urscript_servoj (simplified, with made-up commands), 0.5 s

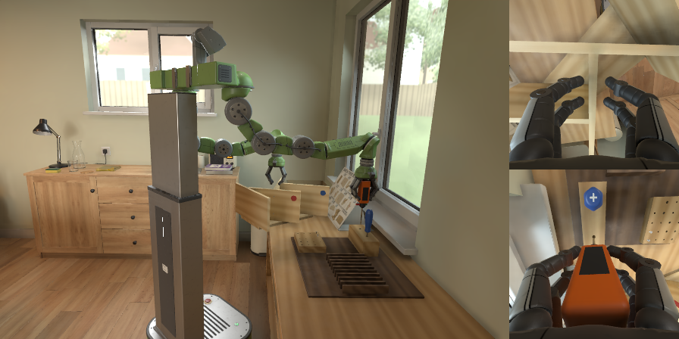R joints 39 40 32 28 44 -125 -131, 537 -566 967, 0 1 -100, -72 70 1, 35, tips 19 -25 145, 18 25 145, -18 26 146, -18 -24 145. L joints -33 5 62 40 51 -136 25, 491 -70 953, 0 0 -100, -52 85 0, 30, tips 18 23 146, 18 -23 146, -18 -23 146, -18 23 147. Torso joints 765. Base. Camera -745 -1134 1362, 69 69 -20, 71 -70 1
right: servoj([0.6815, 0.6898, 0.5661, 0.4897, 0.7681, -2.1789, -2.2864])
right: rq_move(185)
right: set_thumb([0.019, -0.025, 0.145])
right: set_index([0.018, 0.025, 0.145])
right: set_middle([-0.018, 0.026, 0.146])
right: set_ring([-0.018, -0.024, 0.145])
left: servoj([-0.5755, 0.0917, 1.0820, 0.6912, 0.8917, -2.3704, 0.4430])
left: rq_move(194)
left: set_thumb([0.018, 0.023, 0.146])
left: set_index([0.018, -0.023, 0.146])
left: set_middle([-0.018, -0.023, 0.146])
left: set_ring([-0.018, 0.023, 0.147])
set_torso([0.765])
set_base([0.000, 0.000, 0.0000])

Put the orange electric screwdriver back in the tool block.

right: servoj([0.6793, 0.6946, 0.5133, 0.4991, 0.7296, -2.1153, -2.3222])
right: rq_move(216)
right: set_thumb([0.019, 0.010, 0.129])
right: set_index([0.017, -0.024, 0.112])
right: set_middle([-0.019, -0.025, 0.116])
right: set_ring([-0.019, 0.026, 0.112])
left: servoj([-0.5754, 0.0898, 1.0834, 0.6924, 0.8919, -2.3709, 0.4433])
set_base([0.000, 0.000, 0.0001])
